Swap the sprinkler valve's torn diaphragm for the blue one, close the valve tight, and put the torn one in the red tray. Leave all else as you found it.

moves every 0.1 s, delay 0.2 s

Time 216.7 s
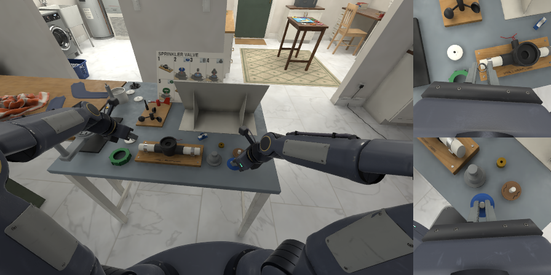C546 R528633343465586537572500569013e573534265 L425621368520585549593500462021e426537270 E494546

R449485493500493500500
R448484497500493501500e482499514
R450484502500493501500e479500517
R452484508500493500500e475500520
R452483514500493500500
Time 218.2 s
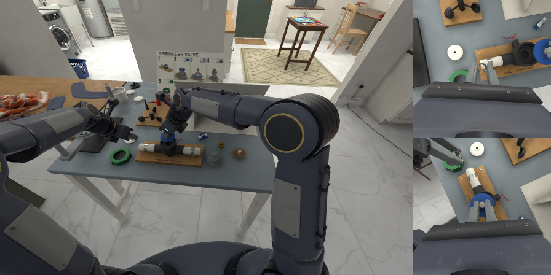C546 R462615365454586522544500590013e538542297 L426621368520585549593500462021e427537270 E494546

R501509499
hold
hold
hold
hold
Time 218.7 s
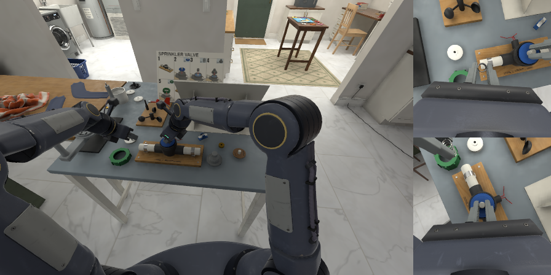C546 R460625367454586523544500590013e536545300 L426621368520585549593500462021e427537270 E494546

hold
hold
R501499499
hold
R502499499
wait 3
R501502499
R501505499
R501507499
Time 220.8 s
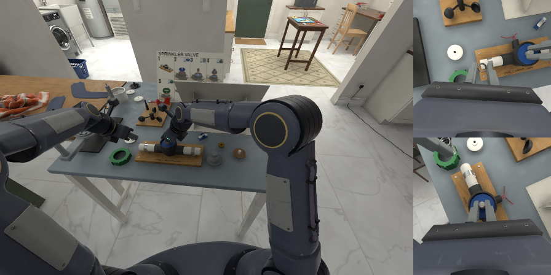C546 R460627367452584524544500590013e537545300 L426621368520585549593500462021e427537270 E494546

R501494499502500506500
R501495499501500504500
R501496499501500502500
R501498499
hold
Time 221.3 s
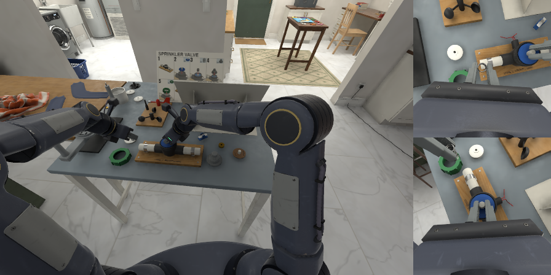C546 R460626367445579526544501590013e541545301 L426621368520585549593500462021e427537270 E494546

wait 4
R500501500
R500503500
R500506500
R501506499
R501504499
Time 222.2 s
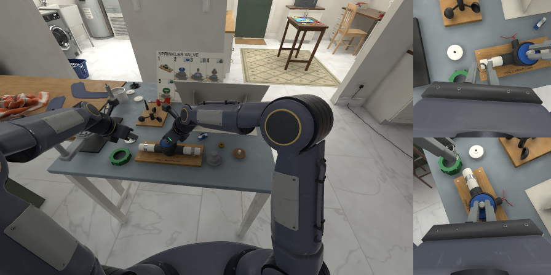C546 R460626367445579526544501590013e541545301 L426621368520585549593500462021e427537270 E494546

hold
hold
R500500499500500500515
hold
hold
hold
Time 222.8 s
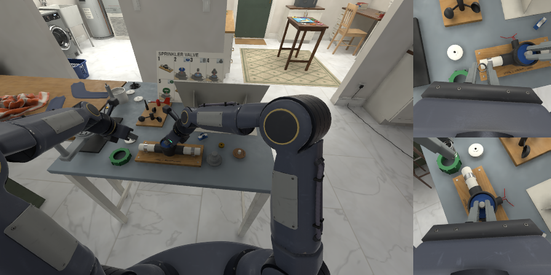C546 R460628367444579527544501590013e541545302 L425621368520585549593500462021e427537270 E494546

hold
hold
R501494499 L505498499500501500500
R501486499 L511496499500503500500
R505475499 L521492499501505500500
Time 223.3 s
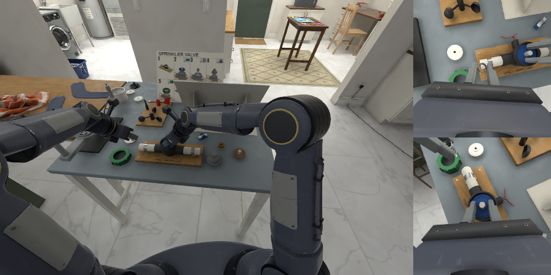C546 R460628367445579526544501590028e541545302 L426621368520585549593500462021e427537270 E494546

R511466498 L531489499501507500500
R524471495500501499521 L540486498500509500500
R541488492499504498500 L547484498500511500500
R553506490498506497500e530491484 L549485498500513500500
R555514489498505497500 L546489499500514500500
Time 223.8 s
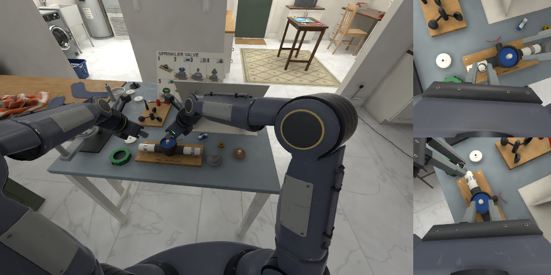C546 R465616366445579527544500590028e545541296 L438617368525585547588500453021e429536268 E494546

R555517489499505497500 L539500499500512500500
R555517489499505497500 L528515499
R552517490499505497500 L517522499500502499500
R548515490498504497500 L508520499
R537512492499503498500 L501512499
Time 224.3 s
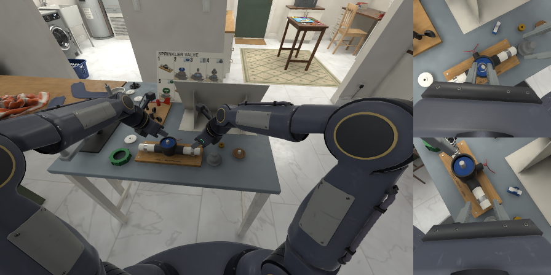C546 R496624360452583530554500584049e560537287 L460617367533585541577500437021e432536271 E494546

R528509494499502498500
R516505496
R507501498500501499500 L500499499
hold
hold
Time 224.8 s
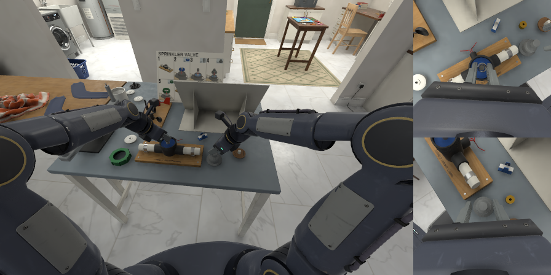C546 R510629358456584531557500582049e567536282 L461622367534585541577500436021e432537274 E494546

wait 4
R499500499
hold
hold
hold
R500506500 L501501499
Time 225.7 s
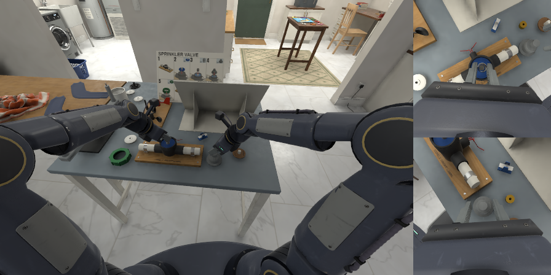C546 R511629358457585531558500582049e567536282 L461622367534585541577500436021e433537274 E494546

R499512500 L501504500
R499517499 L500507500
R500518499 L500508499
R500517499 L500508499
R500511499 L500508499
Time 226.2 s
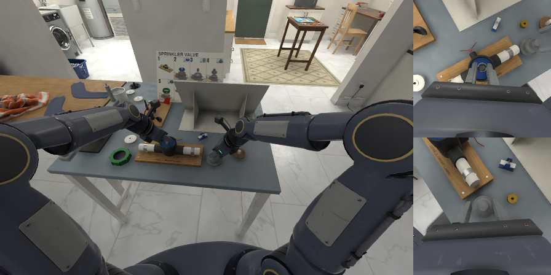C546 R510633358457585531558500582049e566537284 L461623368534585541577500436021e433537275 E494546

hold
R500501499 L500501499
hold
hold
R500499499500500500462 L500499499500500500520
hold
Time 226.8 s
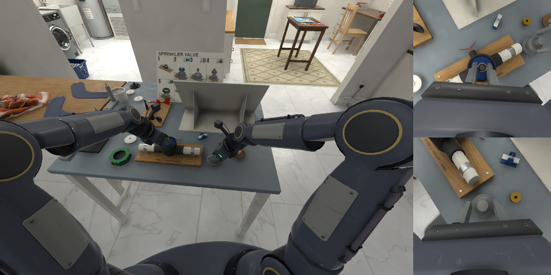C546 R510639358457585531558500582049e566539288 L461627368534585541577500436021e433538276 E494546

hold
hold
hold
hold
hold
hold
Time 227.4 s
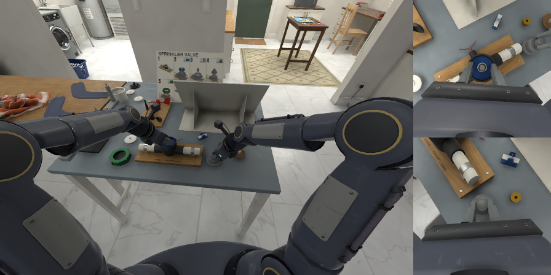C546 R510639358457585531558500582025e566538288 L461627368534585541577500436041e433538276 E494546

L500498499
R500495500 L500494499
R500489500 L500489499
R500484499 L500482499
R501481499 L500479499
R500483499 L500481499
R500488499 L500487499
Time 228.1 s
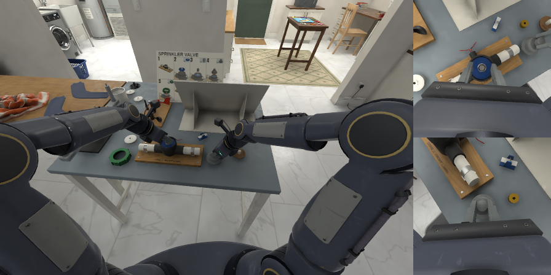C546 R510636358457585531558500582024e566538285 L461624368534585541577500436041e433537274 E494546

L500493500
R500497499
hold
hold
R500492499 L493502498499500502540
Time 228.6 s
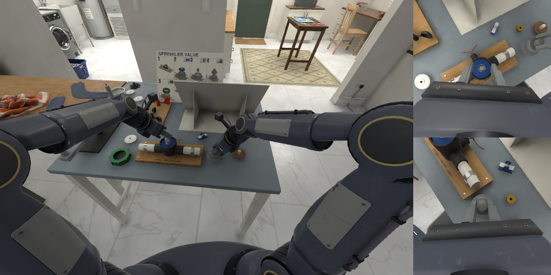C546 R510630358457585531558500582024e567536282 L461617368534585541577500436041e433536272 E494546

R499483500 L484505497497501504540
R496471500 L473509496494502505540
R491464501 L464513495493503507540
R481460503500499500500 L455516494491504509540e493507514
R470463505500497500500 L451517493490504510540
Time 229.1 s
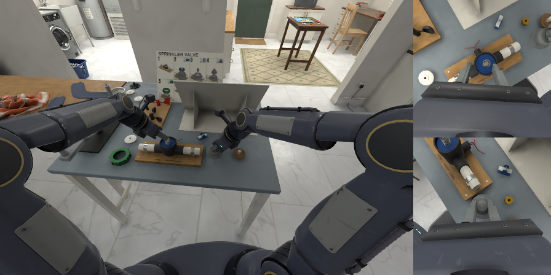C546 R510625358457585531558500582024e567535279 L456618367531587538576501436048e432537273 E494546

R459471507500496500500 L448518493489504510500
R453479507500495500500 L448518493489504510500
R449485508500495501500e476506523 L448518493489504510500
R449488508500495501500 L451516493490504510500
R450489508500495500500 L455514494491504510500
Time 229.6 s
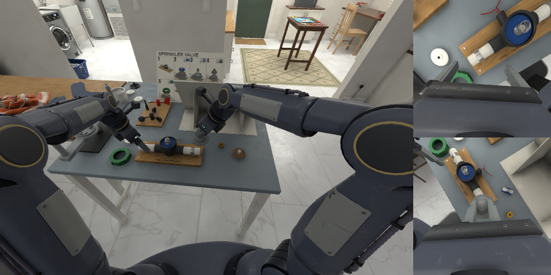C546 R493607361455585528553500585024e560535281 L429628364516597518571501430110e430541282 E494546

R450490508501495500500 L460512494492503509500
R455500507501495501500 L471509495494502506500
R461511506500496501500 L481506497496501504500
R476524504 L491502499
R489531502 L498500499
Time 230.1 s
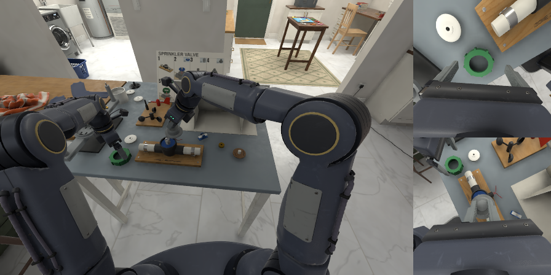C546 R467603366453585524545500589024e545540293 L407636361502600501566500425110e428547291 E494546

R498526500
R501518499
R502509499 L501499499
hold
hold
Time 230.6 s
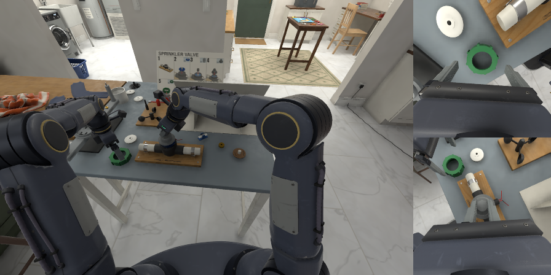C546 R459615367452585523544500590024e539543298 L404636361500600500566500425110e428548292 E494546

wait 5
R502499499
hold
R501499499
hold
L501500499500501500500
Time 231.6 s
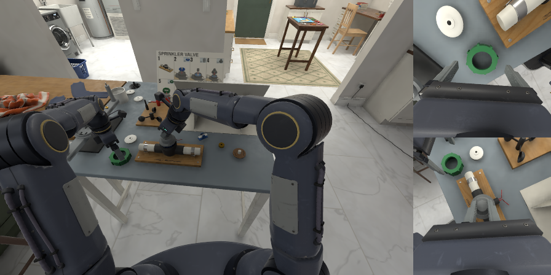C546 R460616367452585523544500590024e539543298 L404636361500600500566500425110e428548292 E494546

R501501499 L501506499500503500500
R500504499 L500514499500506500500
R500506499 L500521499500505500500
R501506499 L501525499500503500500
R501503499 L501521499
L501514499
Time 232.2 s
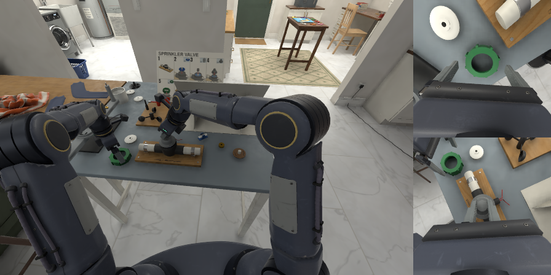C546 R460618367452585523544500590024e538544299 L404641361500600500562500421110e427550294 E494546

L501506499
hold
R501500499
hold
R501500499500499500526 L500499500500501501461
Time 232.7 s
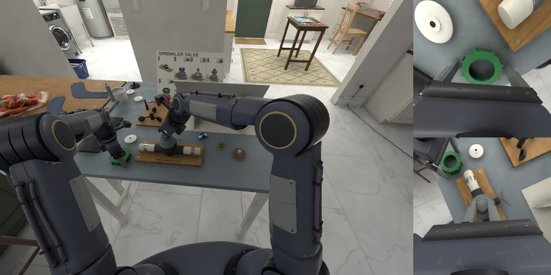C546 R460619367452585523544500590024e538544299 L405649361500600500561500421110e427552296 E494546

hold
R501500499500500500500 L501499499500500500500
hold
hold
hold
R500498499
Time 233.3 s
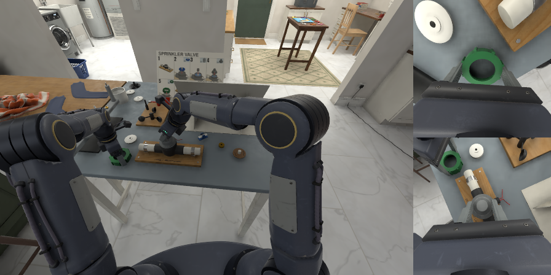C546 R460619367452585523543500590050e538544299 L404649361500600500560500420083e427552296 E494546

R500494499 L501494499
R501488499 L501489500
R501481500 L500484500
R501479500 L501482499
R501482499 L501483499
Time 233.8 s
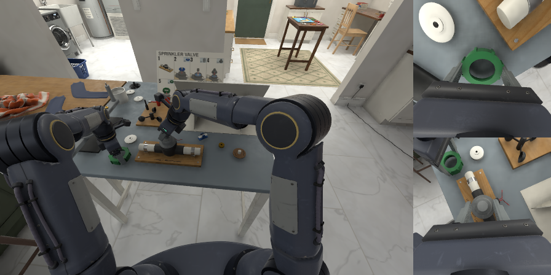C546 R460616367452585523543500590050e539543298 L404646361500600500560500420083e427551295 E494546

R501486499 L501487499
R501492499 L500493499
hold
hold
hold
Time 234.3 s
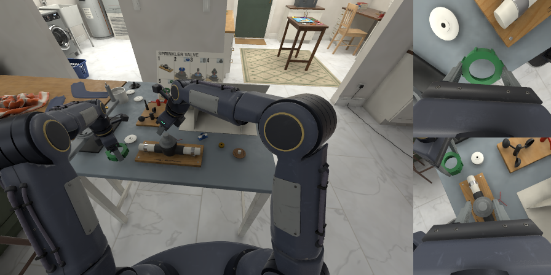C546 R460609367452585523543500590050e539542297 L404640361500600500560500420083e427549293 E494546

R508502496500501500483 L501491499
R517505494500503501500 L502482499
R529508491501505501500 L506470500
R539511488501506500500 L511462501
R547513487500507500500 L521457502
R551515489500508501500 L531459502
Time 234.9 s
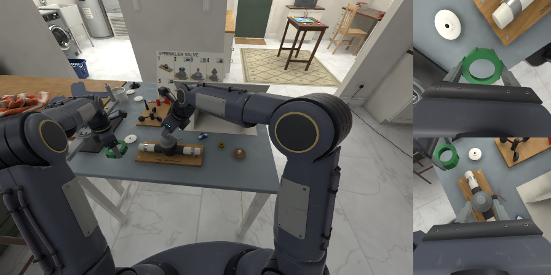C546 R466611365452584525547500588050e544540293 L405634361500600500560500420083e428547291 E494546

R554516491500508501500 L541466503
R555516493500508500500 L547475504
R554516496500508500500 L551481505
R554516498500508500500 L552483505
R554516501500508500500 L552484505
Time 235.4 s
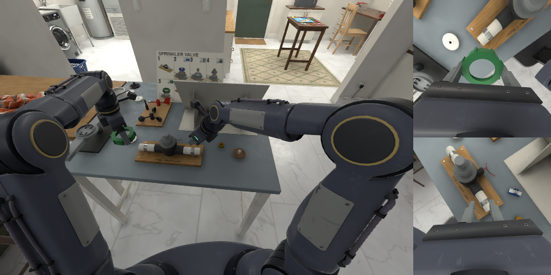C546 R489618360455583532557500582033e559536284 L419616363500600500560500420083e434543287 E494546

R553516503500509500500 L552485504
R553516506501509500500e519503497 L550488504
R552515508501508500500 L547494504
R549514510500507500500 L538511503
R542512510500506500500 L525528502
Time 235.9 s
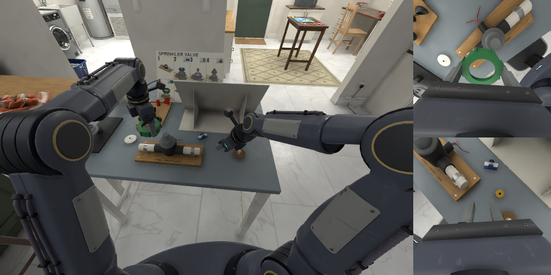C546 R520628361460583540571500571033e570536279 L449607366500600500561500420083e445542288 E494546

R530509508500505500500 L510537500
R520506505501504500500 L503537499
R509502502 L499528499
L499519499
L499510499
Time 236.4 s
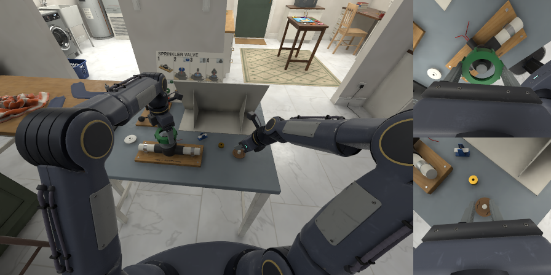C546 R540634366464582544578500563033e575538280 L461621367500600500560500420083e450544291 E494546

hold
hold
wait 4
R499500499 L498499498
R498500499
hold
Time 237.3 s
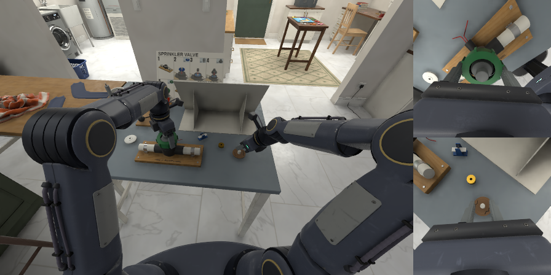C546 R540634366464582544578500563033e575538280 L460626367500600500560500420083e450545293 E494546

hold
hold
L500502499
L500505499
L500508499
L500507499500502500500
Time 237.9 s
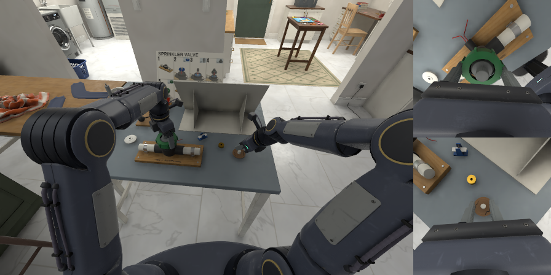C546 R540635366464582544578500563033e575538280 L460627367500600500560500420083e450545292 E494546

L499504499500513500500
L499501499500526500500
L499501499500541500500
L500501499500552500500
L500501499500558500500e482504503
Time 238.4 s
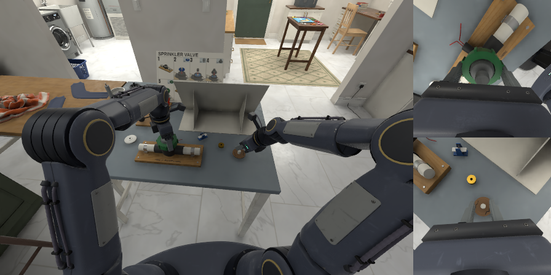C546 R540635366464582544578500563033e575538280 L460629367500600500545500411083e449545294 E494546

L500501499500560500500
L500501499500560500500
L500501499500560499500
L500501498500560499500
L500501498500559500500
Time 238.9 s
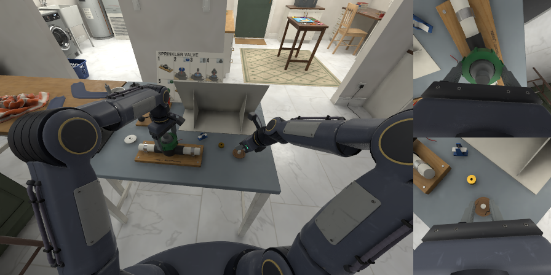C546 R540635366464582544578500563033e575538280 L460629367500600500439500421083e441547295 E494546

L500501498500559500500
L500501497500558499500
L500501497500559500500
L500501497500559500500
L500501497499560500500
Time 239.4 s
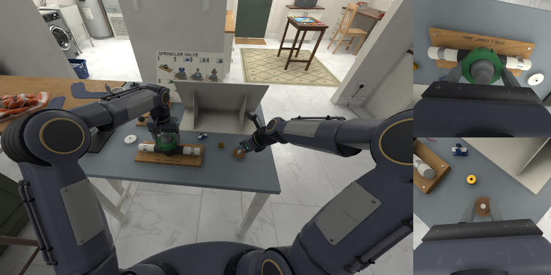C546 R540635366464582544578500563033e575538280 L460630367500600500400500505083e434549296 E494546

L499501497499560500500
L499501497499559500500
L499501497499560500500
L498501497499561500500
L498501497499560500500
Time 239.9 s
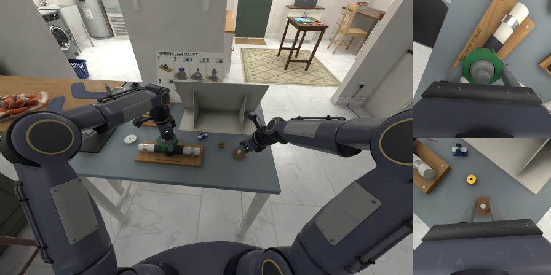C546 R540635366464582544578500563033e575538280 L460630367500600500466500594083e428552297 E494546

L498501498500559500500e487511505
L498501498500560500500
L498501498500560500500
L498501498500557501500
L498501499500546501500
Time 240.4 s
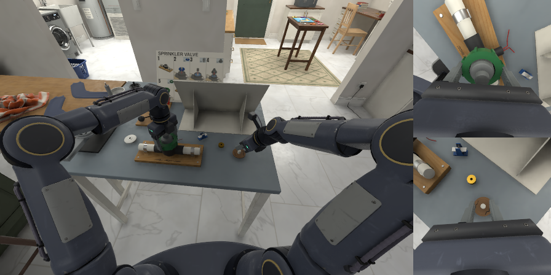C546 R540634366464582544578500563033e575538280 L460630367500600500567500574083e422556299 E494546

R500499499 L498501499500533500500
L498501499500519500500
hold
hold
hold
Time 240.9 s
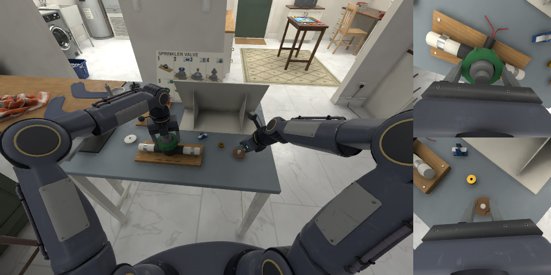C546 R540634366464582544578500563033e575538280 L460630367500600500598500522083e419559301 E494546

L498501499500501500521
hold
hold
hold
L500499499500500500500
hold
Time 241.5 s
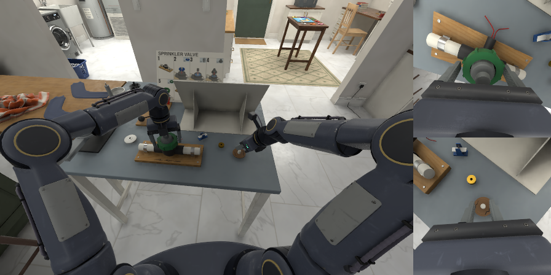C546 R540634366465582544578500563033e575538280 L460630367500600500598500521103e419559301 E494546

L500499499500493500500
L500500499500481500500
L500499499500467500500
L500499499500454500500
L500499499500446500500
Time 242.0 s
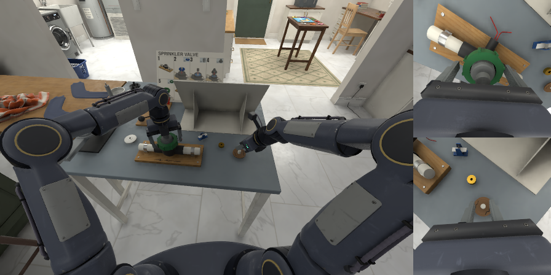C546 R540634366465582544578500563033e575538280 L460630367500600500594500533104e420559301 E494546

L500499499500442501500e508493498
L500499499500442501500
L500499499500441500500
L500499499500442500500
L500499499500442500500
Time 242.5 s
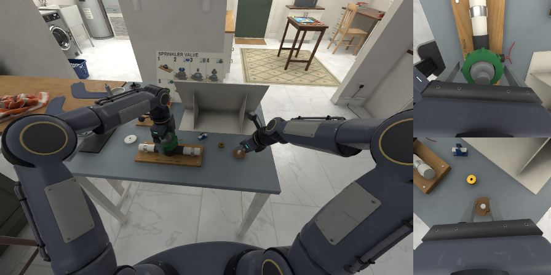C546 R540635366465582544578500563033e575538280 L460630367500600500516500599104e424555299 E494546

L500499499500441500500
L500499499500442500500
L500499499500441500500
L500499499500442500500
L500499499500442500500
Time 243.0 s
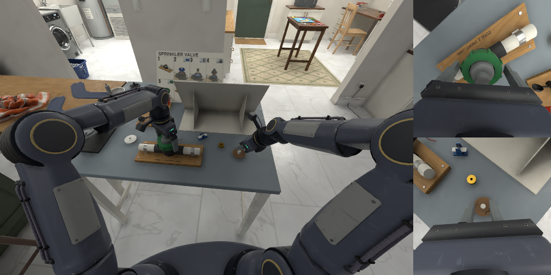C546 R540635366465582544578500563033e575538280 L460630367500600500421500561104e430551297 E494546

L500499499500442500500
L500499499500441500500
L499499499500441500500
L500499500500440500500e510498499
L500499500500442500500
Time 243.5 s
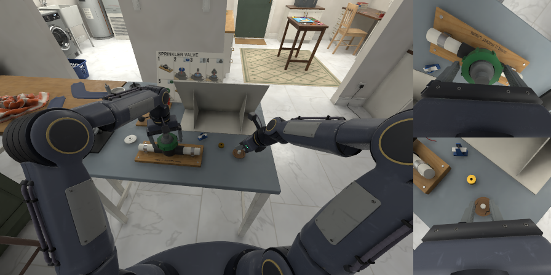C546 R540635366465582544578500563033e575538280 L460630367500600500409500460104e437548295 E494546

L499500499500442500500
L500499499500442501500
L500499499500449500500
L500500499500461500500
L499500499500475500466
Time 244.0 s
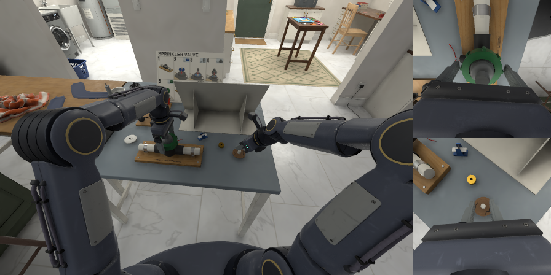C546 R540635366465582544578500563033e575538280 L460630367500600500490500401104e443546294 E494546

L500499499500489500500
hold
hold
hold
hold
